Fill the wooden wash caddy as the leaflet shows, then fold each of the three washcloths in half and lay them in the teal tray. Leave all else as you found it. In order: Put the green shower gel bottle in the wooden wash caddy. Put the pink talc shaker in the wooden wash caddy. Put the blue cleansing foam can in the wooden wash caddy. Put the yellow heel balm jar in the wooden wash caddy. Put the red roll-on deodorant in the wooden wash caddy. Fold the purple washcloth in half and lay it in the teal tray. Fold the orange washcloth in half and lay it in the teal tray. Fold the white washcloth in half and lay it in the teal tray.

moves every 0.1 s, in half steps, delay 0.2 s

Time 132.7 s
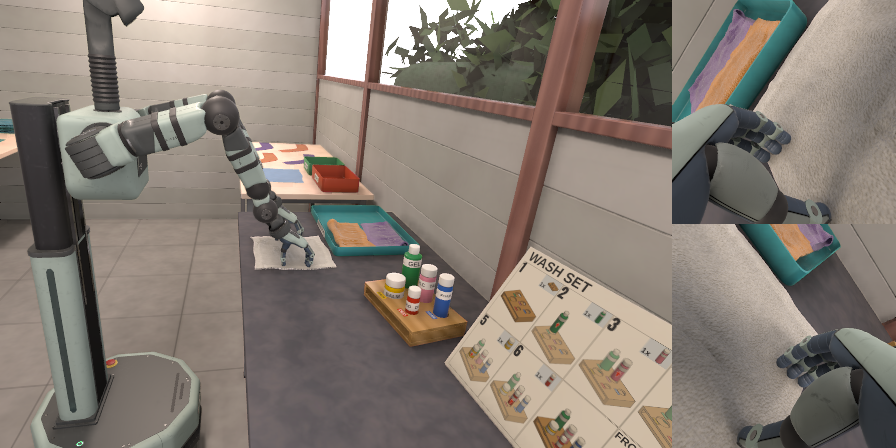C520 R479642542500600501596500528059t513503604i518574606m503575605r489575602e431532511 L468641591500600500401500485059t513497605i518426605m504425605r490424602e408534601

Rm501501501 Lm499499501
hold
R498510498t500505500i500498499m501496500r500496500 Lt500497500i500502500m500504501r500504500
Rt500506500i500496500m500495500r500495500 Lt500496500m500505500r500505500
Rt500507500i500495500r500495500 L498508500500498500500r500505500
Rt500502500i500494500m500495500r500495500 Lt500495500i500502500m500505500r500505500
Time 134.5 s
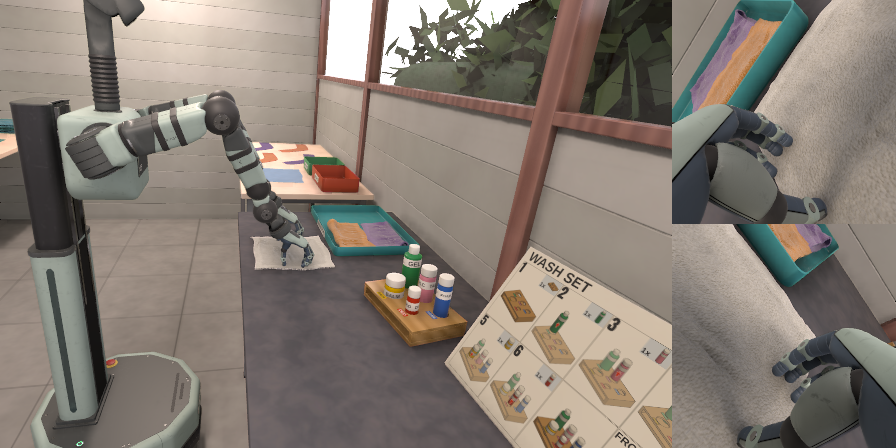C520 R480642542501600501596499528051t513503604i518564606m503570605r489555602e431532511 L468641591501600500401501484052t512493604i518429606m504427605r490443602e408534600

Ri500497499m500495500r500495500 Lt500494500r500504500
Rm500495500r500495500 Lr500504500
Rm500494500r500495500 Lr500504500
Ri500498500r500495500 Lt501494500r500504500
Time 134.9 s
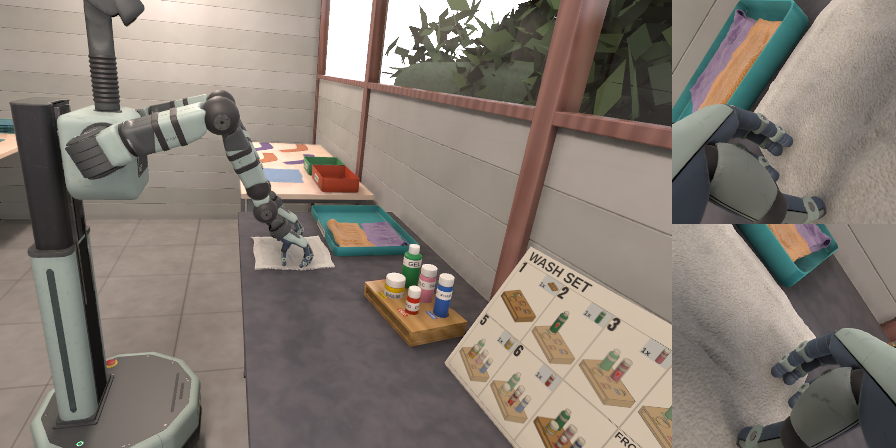C520 R480641542501600501596499528049t513503604i518563606m503567606r489548602e431532511 L468641591501600500401501484051t512491604i518429606m503427605r490449602e408534600

Rt500519499i500491498m501495498r500512500 L496510499r500504500
Rt502536494i499482495m501490497 Lr500505500
Rt504547485i499475491m501486496r500510500 Lt500499500r500505500
R500508500t504543484i499479492m500486497r500501500 Lt501498500i500500499m500501500r499497501
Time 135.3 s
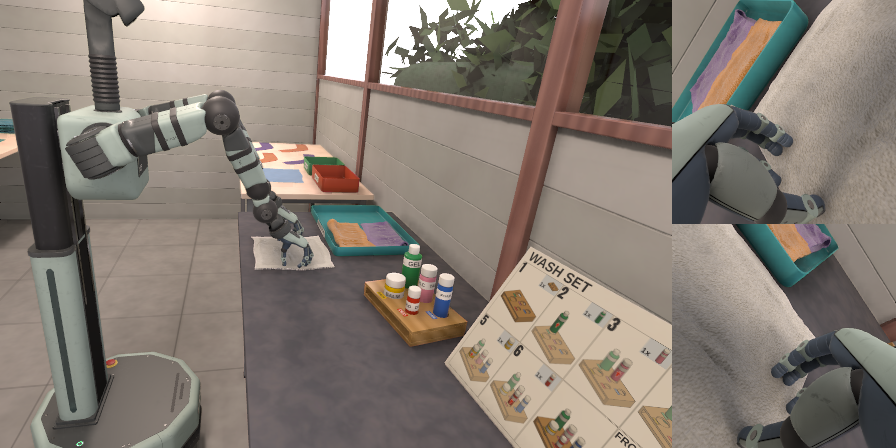C520 R479642542501600501596499528041t513508604i518559605m503564605r489551602e431532511 L468641591501600500401501484050t512490605i518429606m503427605r490454602e408534600

Rt503526487i500485495m500486497r500494500 Lt502482497i500509499m500506499r500477500
Rt503525487i501484495m500489498r500493500 L496508499t503465491i499518498m500510499
Rt504527485i502482493m500492499r500491500 Lt505456482i499525495m500515497r500485499
Rt504529483i501480491m500493498r500491500 Lt504466483i499523493m500517497r500499499
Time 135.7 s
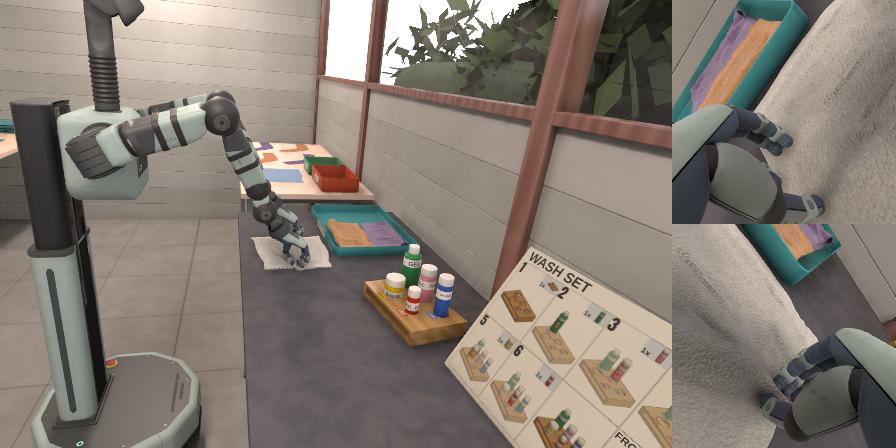C520 R479642542500600501596499528003t513531602i515545602m504548601r489554603e431532511 L468641591501600500401501484041t513484604i518433605m503428605r489444603e408534600

Rt504531482i500479491m500492498r501492499 Lt502482490i500519493m500514497r500506500
Rt504532481i500478490m500492497r501494499 Li500520493m500511498r500508500
Rt504534480i499477489m501491497r500494499 Lt502484492m500510498r500507500
Rt504535479i498476488m501491497r500495500 Lt502483491i500521493m500511498r500505500
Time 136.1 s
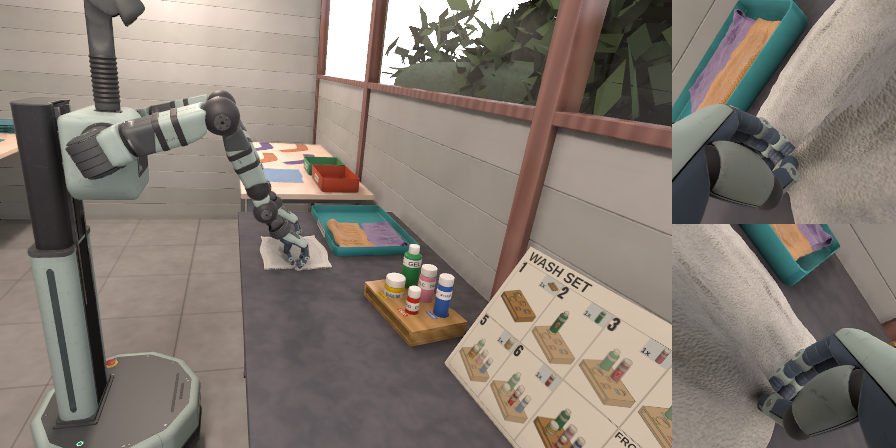C520 R480642542501600501596499528002t514530603i517543604m503544602r489545603e431532511 L468641591501600500401501484002t515457596i517443604m503441603r490439602e408534600

Rt504536479m501491497r500496500 Lt503483490i500522492m501511497r500504500
R494500499t504538478i498476487m500490496 L494500501t503482489i500524491m501512496r500503500
R494486499i497475486 L494486499t502481488m501513496r500503500
R496464499t504539476m500490495 L495466497
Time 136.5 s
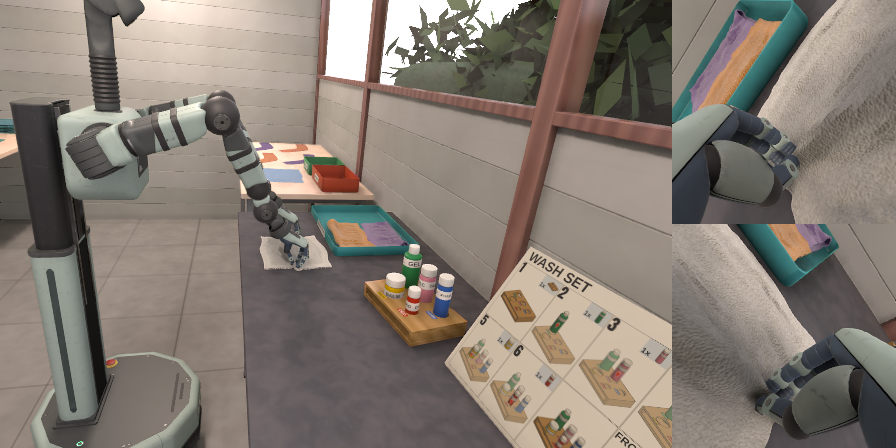C520 R480642542501600501596499528001t514528603i517542605m504542603r489540603e431532511 L468641591501600500401501484001t515456598i518443605m503442605r489445602e408534600

R498436498t504540476i497474485m500490495 L498444500t499480486m500510496r500503500
R498416498498498500500m500490495 L498426502t500480487i489520492r500503500
R496406501t504541475i496475484 L498414500500502500500m500509497
R491402506i496474484m501489494 L495408505500504502500t500479486r500502500
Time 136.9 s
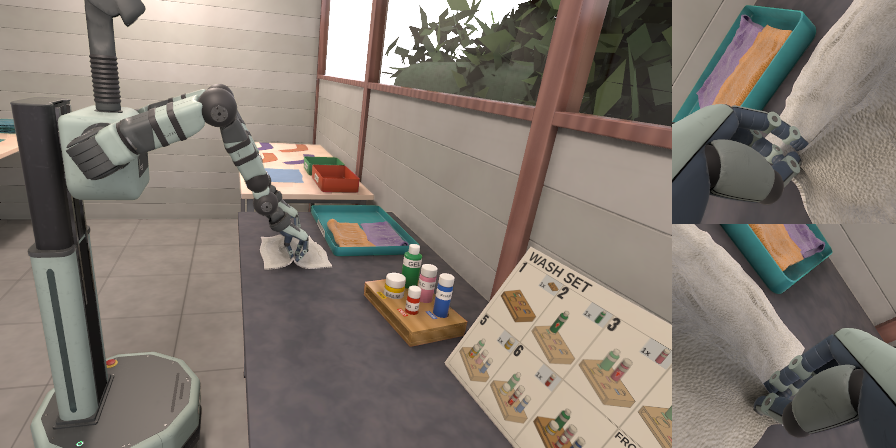C520 R479634541500600501596500528001t515528604i518541605m504541604r489538602e428525510 L468634591500600500401500484000t518455598i528448604m504448604r490449602e406527601

R482404512t505542475 L488408514500504502500t500478485i488521491m500510496r500502500
R468412524498504500500 L481414526498506500500i489522490r500502500
R451424542498508500500 L469424542498510500500t501477485
R442440550500510500500 L461438554500510500500i492525489m501510496r500501500
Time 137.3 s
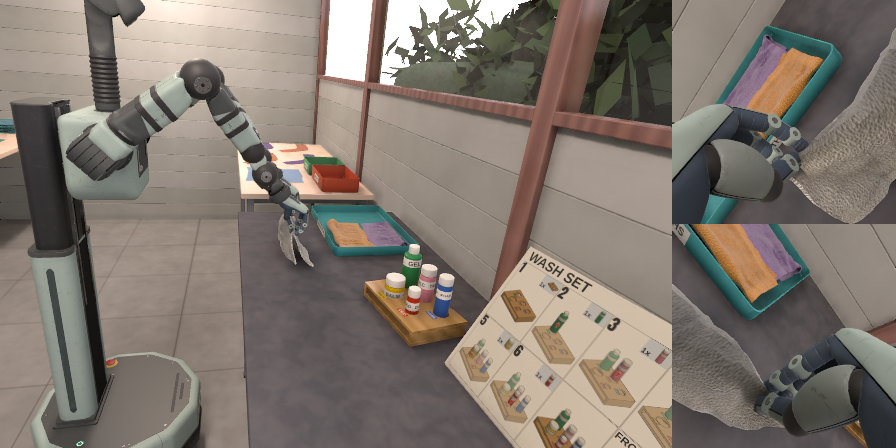C520 R477610543500600500596500528001t515528604i518541605m503541604r489538602e416506507 L466612593500600500401500487000t517455598i526447606m503450604r490452602e394510604

R440454550500510500500 L458454557500510500500t505478485i497527488r500501500
R449466542498508500500 L464468548500510500500t505478484i497528487r500502500
R463476529500506500500 L474480533t504478483m502511495
R477486519m502488493 L483490519500504502500i496529487
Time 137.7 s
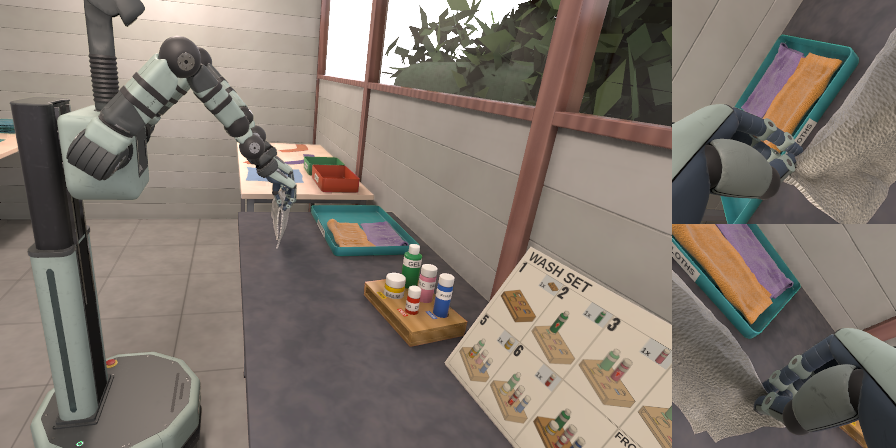C520 R466598553500600500597500522001t515528604i518542605m503541604r489538602e406500512 L459600603500600500400500493000t514453599i521445606m502450604r490453602e385502612

R489496506 L493498507
Lt505477483
Rt505542474 Lm502512495r500501500
L498500498i496529486
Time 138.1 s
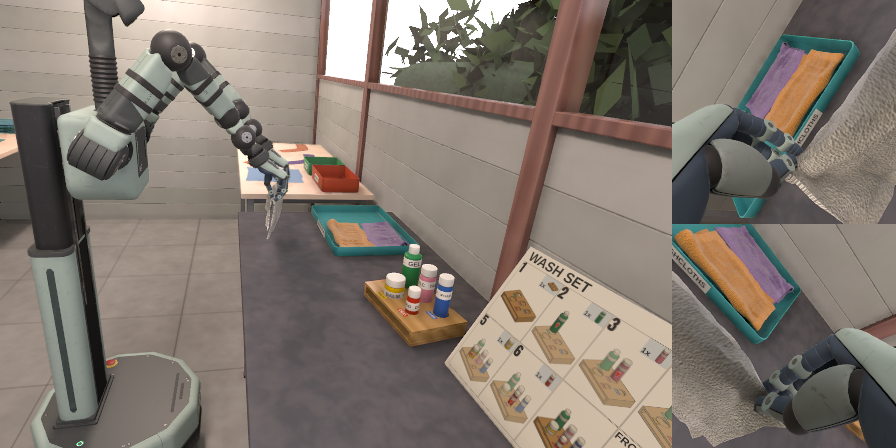C520 R461594558500600500598500520001t514528604i518541605m503541604r489538602e401497516 L456597608499600500400499497000t514453599i520446607m502450604r490455602e381500617

Lt504476482
hold
hold
hold
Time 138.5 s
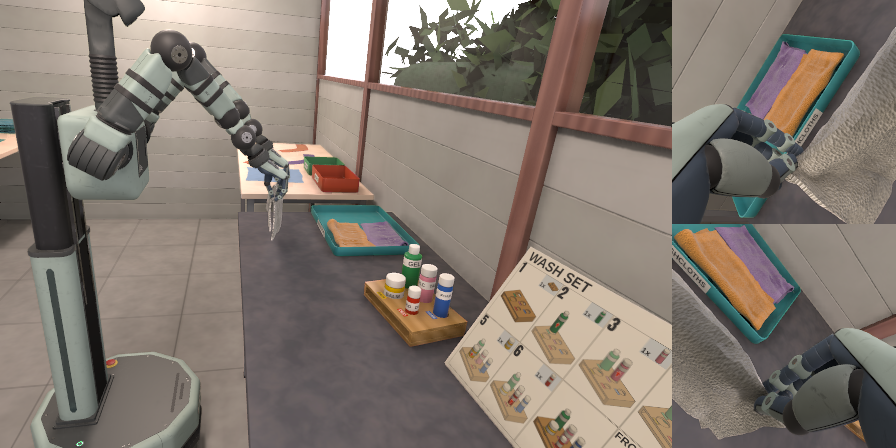C520 R461594558500600500598500520001t514528604i518542605m502541605r489538602e401497515 L456597608499600500400499497000t514453599i520446607m502450605r490456602e381500617

hold
hold
hold
hold
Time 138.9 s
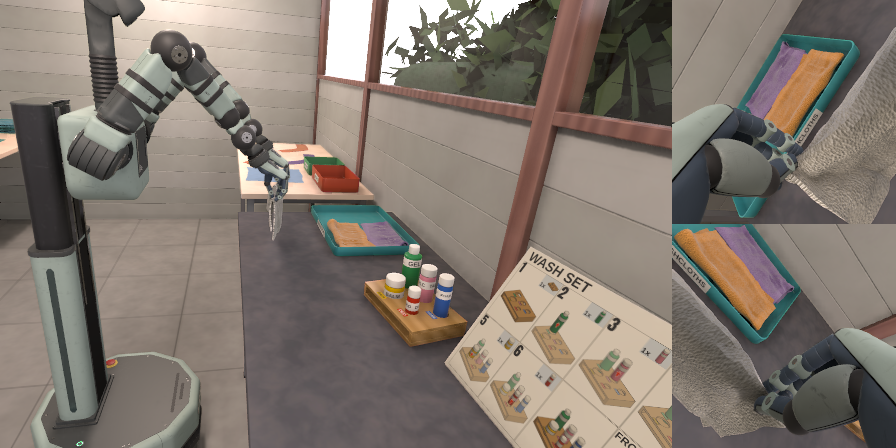C520 R461594558500600500598500520001t514528604i518542605m502541605r489538602e401497515 L456597608499600500400499496000t514453599i520446607m502450605r490456602e381500617

hold
hold
hold
hold
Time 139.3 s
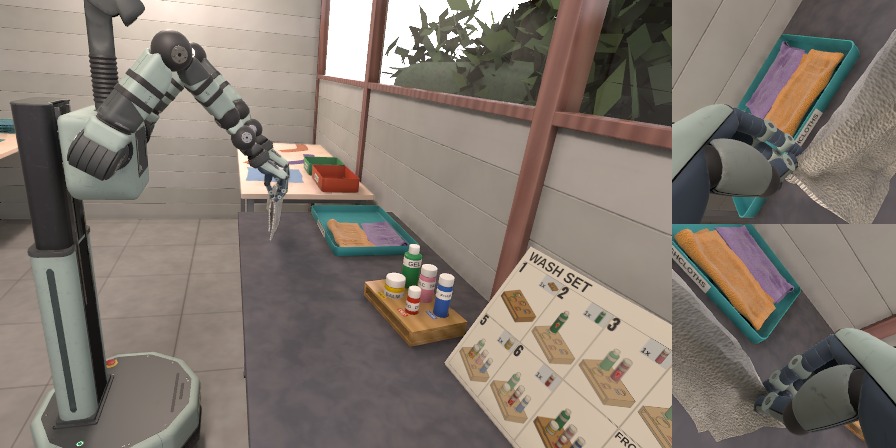C520 R461594558500600500598500520001t514528604i518542605m502541605r489538602e402497515 L456597608499600500400499496000t514453599i520446607m502450605r490456602e381500617

B501500500
B506499502
B513498505
B522498509
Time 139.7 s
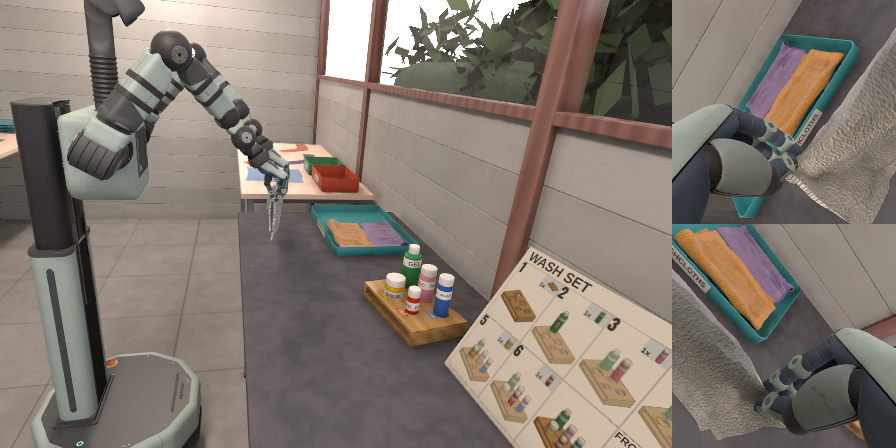C520 R461594558500600500598500520001t514528604i518542605m502541605r489538602e402497515 L456597608499600500400499496000t514453599i520446607m502450605r490456602e381500617

B529497512
B536496514
B540495516
B546495518
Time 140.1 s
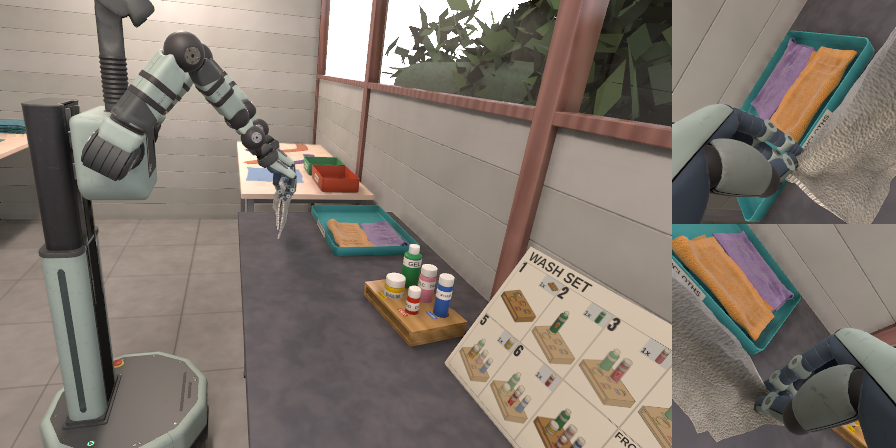C520 R469594562500600500598500522001t515528604i518542605m502541605r489538602e411497518 L462596612499600500400499494000t514453599i520446607m502450605r490456602e388500619

B549495520
B552495521
B553494521
B554494521
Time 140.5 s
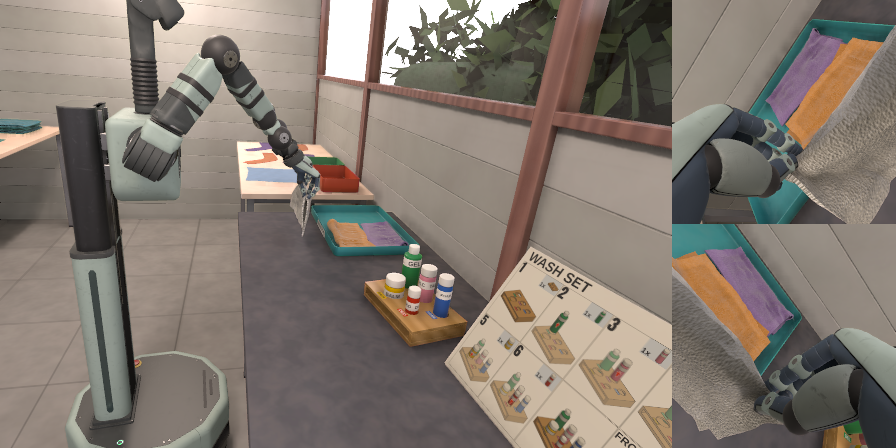C520 R490594573500600500596500528000t515528605i518542605m502541604r489538602e437497528 L480597623499600500401499488000t514453599i520446607m502450605r490456602e407500626

B553494521
R498500498 B552494521
B548495519
Lr500501500 B543496517
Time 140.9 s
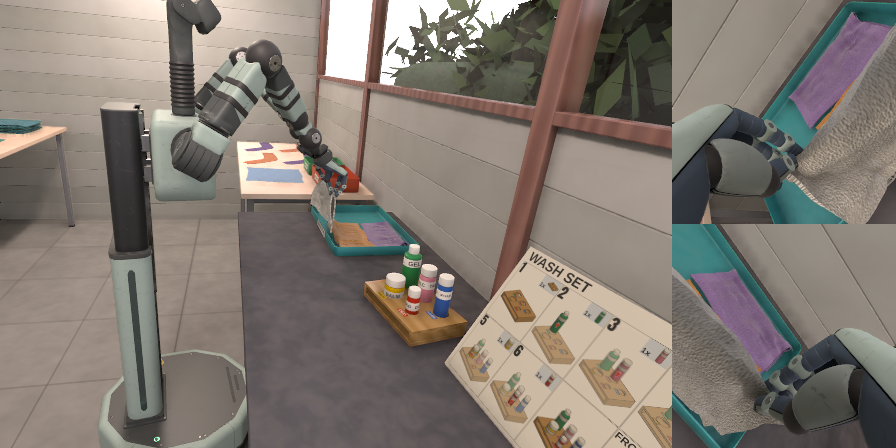C520 R508594585500600500594500533000t515528605i518542605m503541604r489538602e455497535 L496597634499600500402499482000t514453599i520446607m503450605r490456602e420500632

B538496515
R496500499500500500500 B533496513
B527497511
B519498508
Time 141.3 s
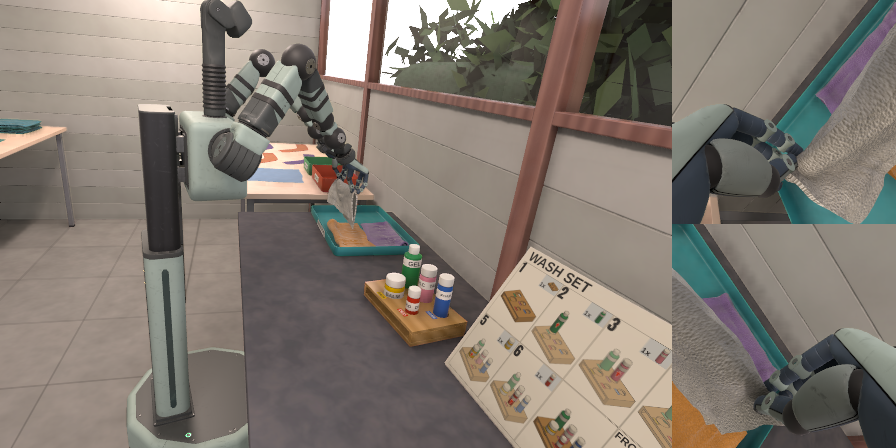C520 R527594599500600500592500539000t515528605i518542605m503541604r489538602e478497546 L511597647499600499403499477000t514453599i520446607m503450605r490457602e437499641

Lm501513494 B510498504
R493498497
hold
Li496530486
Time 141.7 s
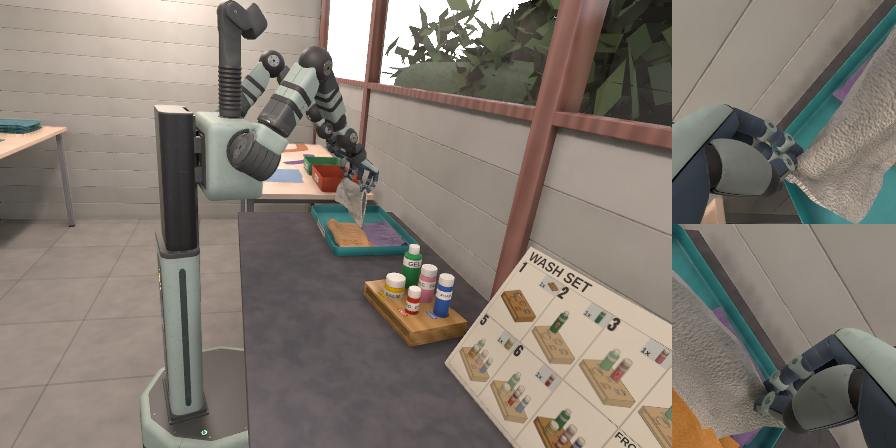C520 R533595603499600500591501541000t515528605i518542605m503541604r489538602e484497549 L517597651499600499403499475000t514453599i520446607m502450605r490457602e441499643

hold
Lt505476482
hold
Lt505475481
